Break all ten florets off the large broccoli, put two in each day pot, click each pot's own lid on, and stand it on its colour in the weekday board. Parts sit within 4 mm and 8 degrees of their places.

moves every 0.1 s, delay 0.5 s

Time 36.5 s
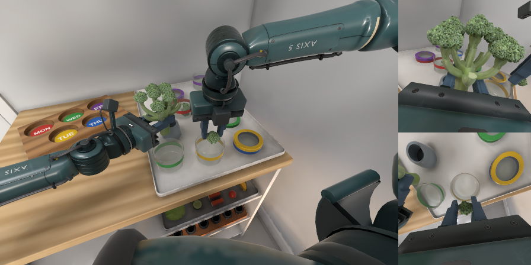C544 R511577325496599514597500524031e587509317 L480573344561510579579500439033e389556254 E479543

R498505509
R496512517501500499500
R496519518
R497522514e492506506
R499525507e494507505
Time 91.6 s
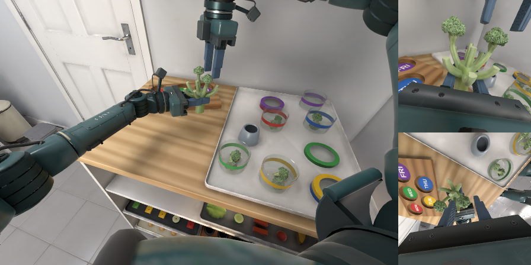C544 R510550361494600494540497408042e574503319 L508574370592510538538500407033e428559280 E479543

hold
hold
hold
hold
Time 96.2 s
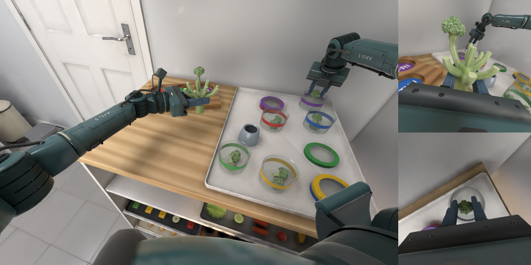C544 R619589402522591534583500445031e607530309 L508574370592510538538500407033e428559280 E479543

R500500499500500500510
hold
R501499500
hold
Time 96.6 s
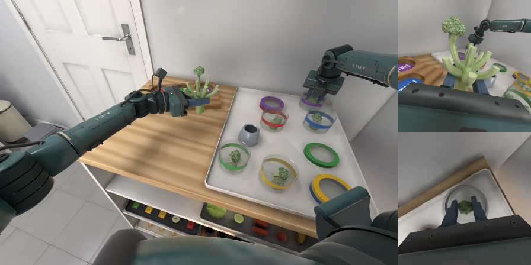C544 R619595402522591534583501445031e607532309 L508574370592510538538500407033e428559280 E479543

R500498500
R499487500
R498474500
R486465497498502501500
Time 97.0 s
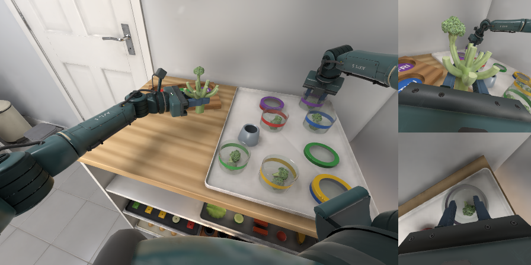C544 R619595402522591534583501445041e607532309 L508574370592510538538500407033e428559280 E479543

R473465494497504502500
R459471492496505503500
R452478490496507504500
R447482489495507505500
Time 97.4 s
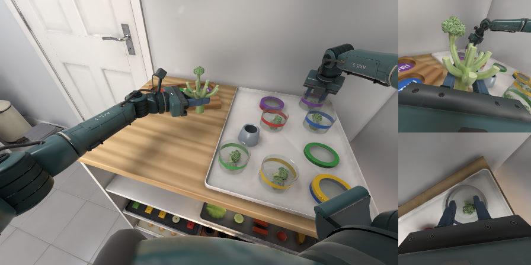C544 R619593402522591534583501445041e607531309 L508574370592510538538500407033e428559280 E479543

R446483489495507505500
R446483489495507505500
R446483489495507505500
R447483489495507505500e482487509
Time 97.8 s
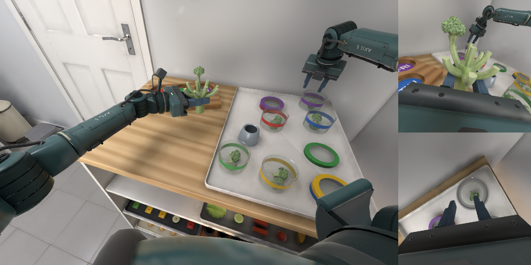C544 R610580400521593530581501441041e607527309 L508574370592510538538500407033e428559280 E479543

R447482489495507505500e479485510
R447482489495507505500
R447482488495507505500
R447483488496507505500
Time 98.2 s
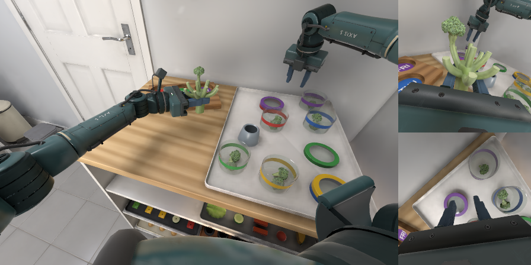C544 R588572395518596522574502433041e603522311 L508574370592510538538500407033e428559280 E479543

R447482489496507505500
R447482489495507505500
R447482489495508505500
R447483489495507505500
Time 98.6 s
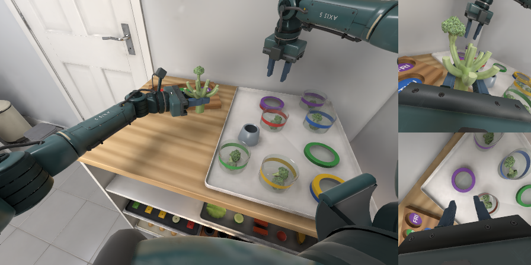C544 R569565390514598515567501426041e594517316 L508574370592510538538500407033e428559280 E479543

R447483489495507505500e465489507
R447483489496507505500
R447482488496507505500
R448485489496507506500
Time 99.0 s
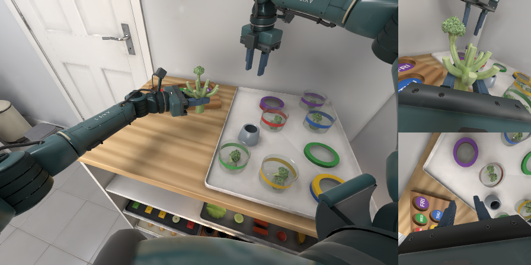C544 R544557385508599507558501419041e583513320 L508574370592510538538500408033e428559280 E479543

R451487490496507505500
R462490492497505504500
R473493494499503503500
R487497498500502502500
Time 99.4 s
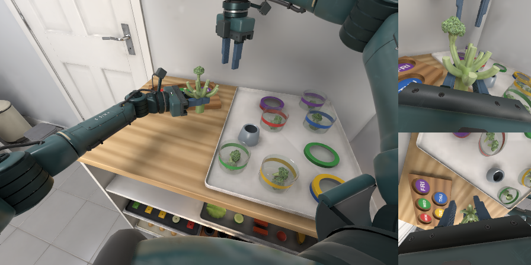C544 R523550380502600500549499413041e569509323 L508574370592510538538500407033e428559280 E479543

hold
R500500500
hold
R500500500
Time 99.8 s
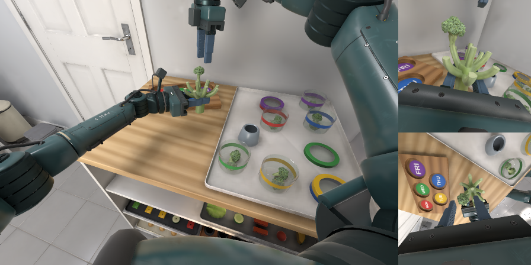C544 R503544375496600495541497409041e555507324 L508574370592510538538500407033e428559280 E479543

hold
hold
R499509500499500500500
R497518501
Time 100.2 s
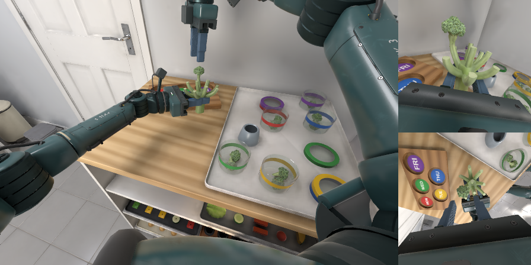C544 R500543374494600495540497408041e553507324 L508574370592510538538500407033e428559280 E479543

R497523500
R498521500
R499518499
R499515499
R500509499
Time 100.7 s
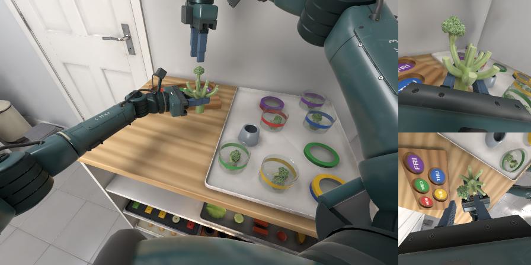C544 R500544374494600495540498408041e553507324 L508574370592510538538500407033e428559280 E479543

hold
hold
R499500500500500500480
hold
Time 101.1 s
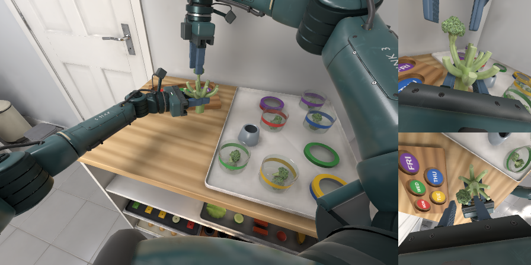C544 R498553374494600494540497408041e554511325 L508574370592510538538500407033e428559280 E479543

hold
hold
hold
hold
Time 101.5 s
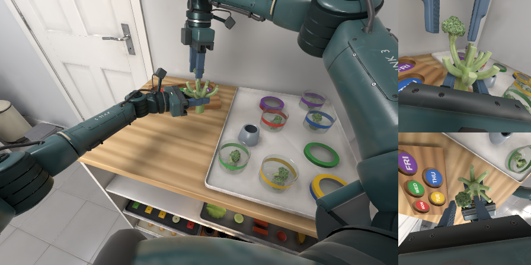C544 R498556374494600494540497408041e555512326 L508574370592510538538500407033e428559280 E479543

R501494500
R501486501
R504475501
R509473502501499499500
R527485506503496498500
R545502509504494496500
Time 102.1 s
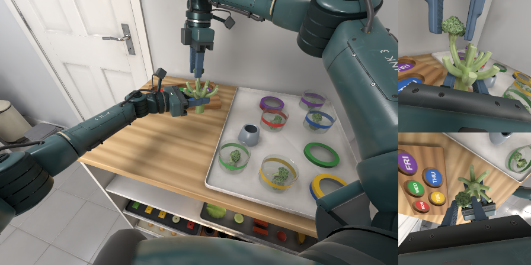C544 R498556374494600494540497408032e555512326 L508574370592510538538500408033e428559280 E479543

R557513511504493495500
R557516511504493495500
R556516511504492494500e537505493
R556515511505492494500e535504492
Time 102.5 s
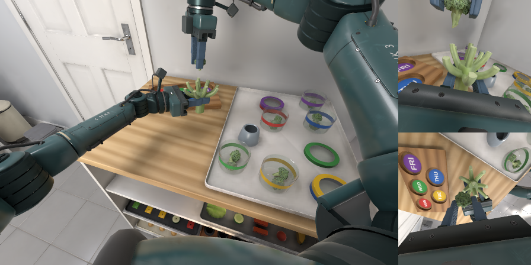C544 R500547375494600494540497408032e554509324 L508574370592510538538500407033e428559280 E479543

R556515511505492495500e534505491
R556516511505493495500
R556516511505493495500
R556515511505493494500
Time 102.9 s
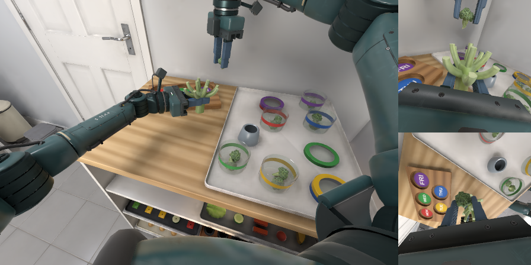C544 R520551379500600500548500413032e569510323 L508574369592510538538500407033e428559280 E479543

R556515511504493494500
R556515511504493494500
R556516511505492495500
R556516511505492495500
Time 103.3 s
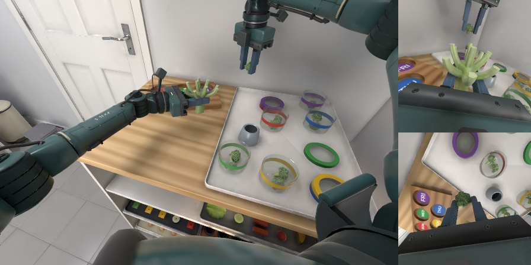C544 R541556384506600506557501418032e583512320 L508574370592510538538500407033e428559280 E479543

R555516511505493495500
R555515511505493494500
R556515511505493494500e515508489
R556514511505493495500
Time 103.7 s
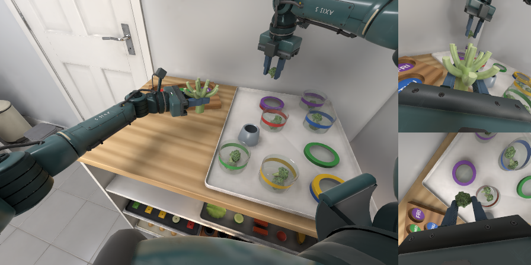C544 R566563389513598514566502425032e595517315 L508574370592510538538500407033e428559280 E479543

R554514510505493495500
R550514509504493495500
R539511508504494496500
R527507506503496497500
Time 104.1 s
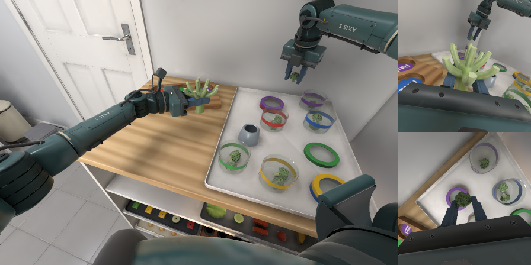C544 R589570394518596522574502433032e603522311 L508574370592510538538500407033e428559280 E479543

R514503503
hold
hold
hold
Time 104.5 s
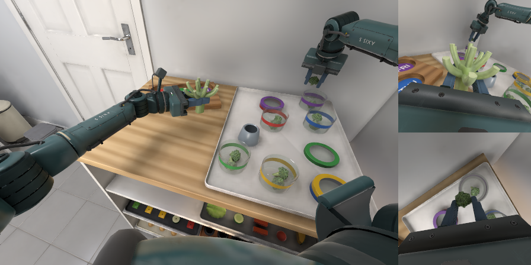C544 R609576399521593530580501440032e608526308 L508574370592510538538500407033e428559280 E479543

hold
R502510502
R503520504
R502528503
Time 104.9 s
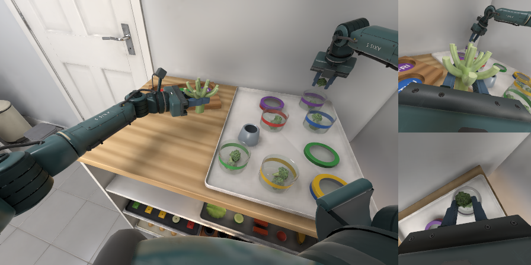C544 R619578401522592534583500444032e608528307 L508574370592510538538500407033e428559280 E479543

R500528501
R500525500501500499500
R501520500
R500512500
hold
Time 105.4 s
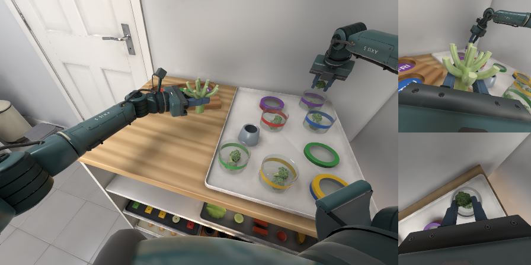C543 R619581402522592533583500444032e608529308 L508574370592510538538500408033e428559280 E479543

hold
hold
R500500500500500500510 L489498493500499500500
R500498500 L476495485500498501500
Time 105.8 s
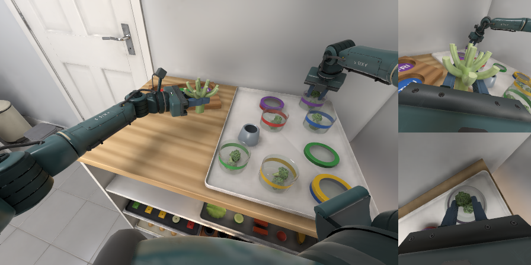C544 R619593402523591534583500444032e607532309 L508574370592510538538500407033e428559280 E479543

R500487499 L461492477499496501500
R498475500 L456490472499496501500
R489467500501499500500 L453490470499496502500
R476466500501497499500e502486495 L452490469499496502500
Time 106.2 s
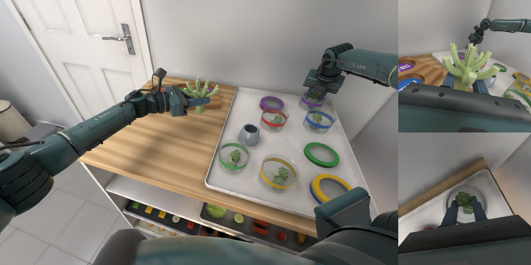C544 R619594402523591534583500444032e607532309 L508574369592510538538500408033e428559280 E479543

R463472500503496498500e502486496 L452491470499496501500
R453481500504495498540 L452491470499496501500
R448491500504494498540 L452491470499497502500
R448496500504493498540 L452490470499496502500e467484458
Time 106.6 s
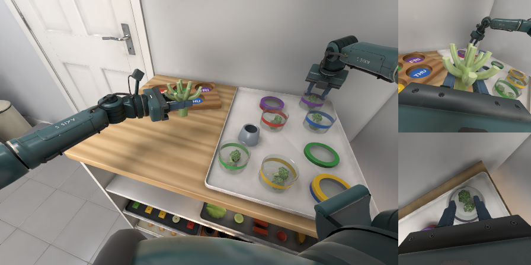C544 R619587402523591534583500444042e608531308 L492571359589512543544500410033e409558272 E479543

R450501500504493498540 L452490470499496502500e471484457
R454504500504494498540 L452490471499496501500e475487455
R464506500503496499534 L452491471499496501500
R475504500502497499500 L452490471500496502500
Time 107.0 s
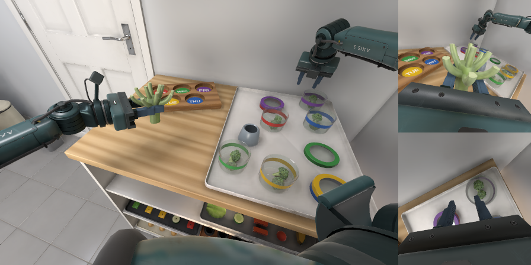C544 R603577402523589540586500450049e609526307 L472567347586515549549499413033e390553257 E479543

R488502499 L453490471499496502500
L456491473499497502500
R500500500 L465493479499497501500
L476495485
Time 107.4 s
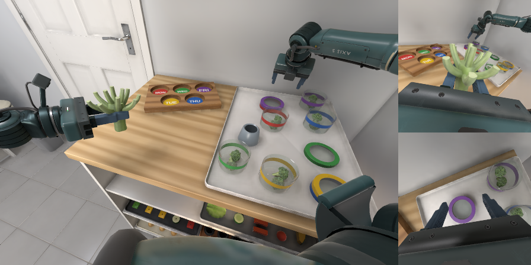C544 R583577401522585547591500457085e607525309 L453563334582518554555499416033e378547238 E479543

L487498493500499500500
L495499498
hold
hold
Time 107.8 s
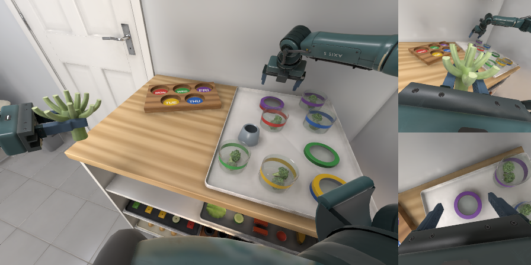C543 R578578401522585548591500459105e605524310 L434559322579521558560500420033e372544219 E479543

R499513499
R499527499
R499537498
R499537499
R499531499 L500500500
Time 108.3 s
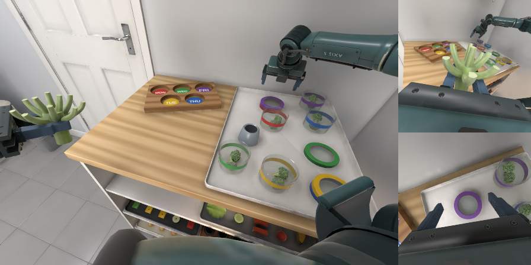C544 R578578401522585548591500459105e605524310 L430558319578521559561500421033e371543213 E479543

R500522500
R500511500
hold
hold
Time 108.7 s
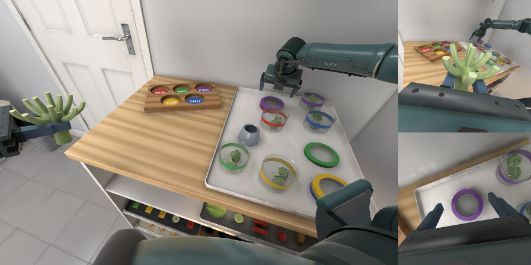C544 R578587401522585548591500459105e605527311 L430558319578521559561500421033e371543213 E479543

R500500500500499500477
R501500500
hold
hold
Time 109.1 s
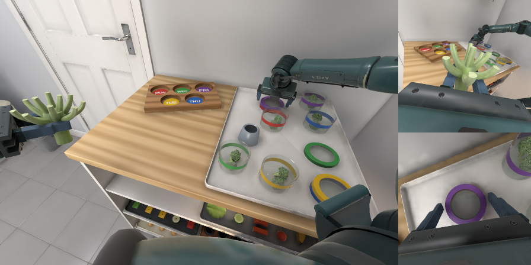C544 R578597400522585548591500459105e604530312 L430558319578521559561500421033e371543213 E479543

hold
hold
R501487499500501500500e500494500
R504475498500504500500e503491496
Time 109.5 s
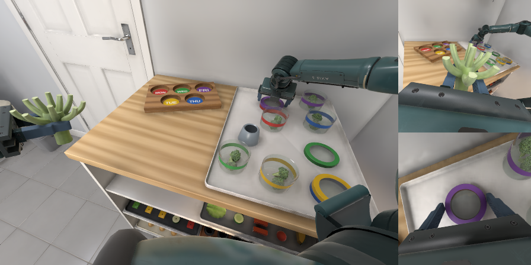C544 R578597401521585549592500460098e604530312 L430558319578521559561500421033e371543213 E479543

R514469494502511499500e506490493
R526473489503519497500
R533478486504524496500
R534484484504526496500e507504494
R532488485504525496500
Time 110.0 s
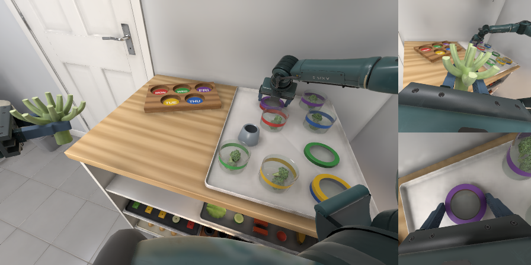C544 R578596400522585548591500459094e604529311 L430558319578521559561500421033e371543213 E479543

R530491485503523496500
R523493489503518497500
R516495492502512497500
R509498496500506498500
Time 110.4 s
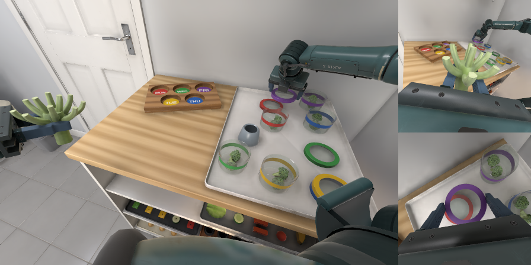C544 R587584397535582545580500439094e607526309 L430558319578521559561500421033e371543213 E479543

hold
R500500500500500500500
hold
hold
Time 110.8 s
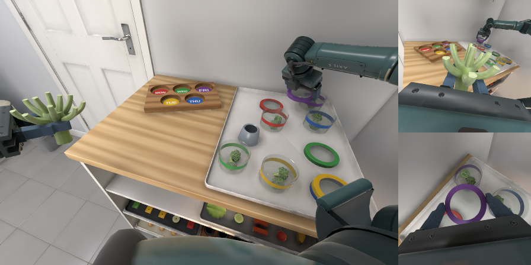C544 R599580391552578536556500417094e609528307 L430558319578521559561500421033e371543213 E479543

hold
hold
R510503505
R521506511
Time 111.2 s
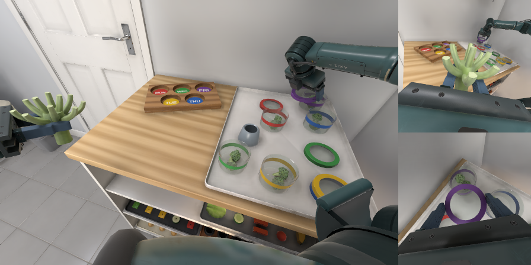C544 R601579390555577533552500414094e609528307 L430558319578521559561500421033e371543213 E479543

R530509516
R532510518
R527509515
R520506511501500500500
R514503508
R512501506
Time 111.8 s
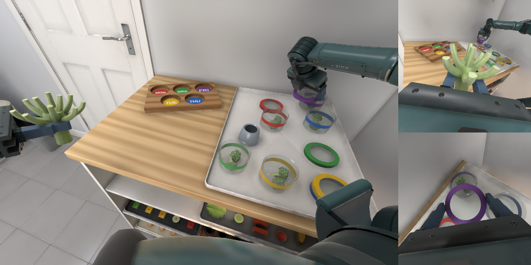C543 R605581392555577533552500414094e609528307 L430558319578521559561500421033e371543213 E479543

R510501505
R508500505
R506501504498500502500
R505502503497500505500
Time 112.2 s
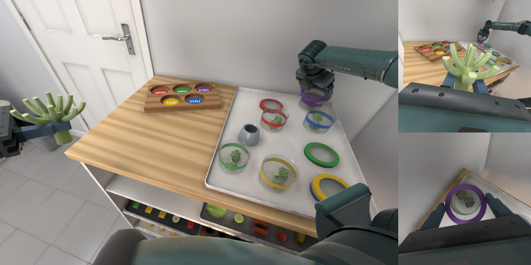C544 R616584399555577533552500414094e607530309 L430558319578521559561500421033e371543213 E479543

R504502502496500507500
R504502502497500506500
R502503502497500505500
R501503501498500504500
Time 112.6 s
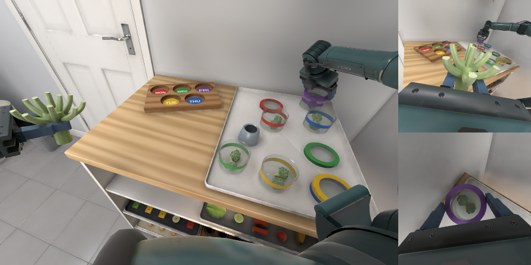C544 R620585401555577533552500414094e606531310 L430558319578521559561500421033e371543213 E479543

hold
R501500500
hold
hold
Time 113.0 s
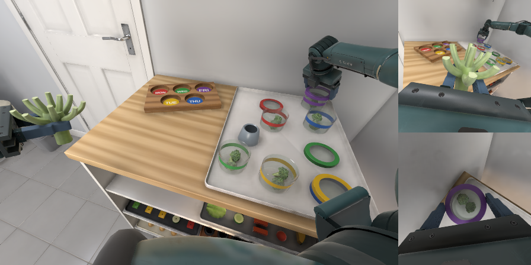C544 R622586402548583529552500414094e604531312 L430558319578521559561500421033e371543213 E479543

R500506500
R500512500
R501515500
R501519499
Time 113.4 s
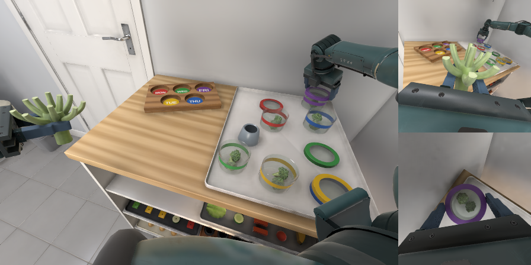C544 R623586403545585528552500414094e603531313 L430558319578521559561500421033e371543213 E479543

R501519499
R501516499
R501506499e499498501
R501496499e500495500
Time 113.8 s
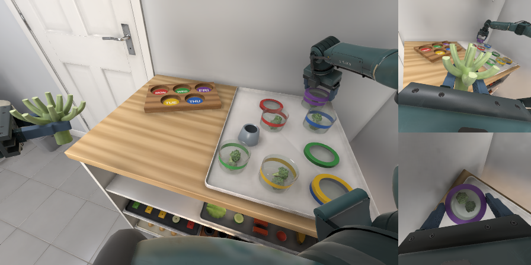C543 R623587403546585528552500414094e603532313 L430558319578521559561500421033e371543213 E479543

R501489500e499493500
R500483500
R499487500
hold
